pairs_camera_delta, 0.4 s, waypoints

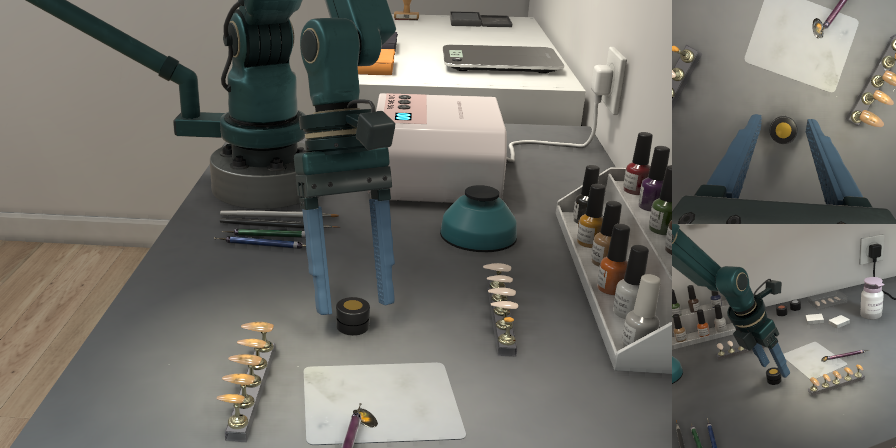R 18 67 728, 10 99 10, -95 12 -28, 50. Camera 406, 0 -91 -42

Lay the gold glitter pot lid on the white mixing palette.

position x=+0 y=+2 z=+1 grip=-40
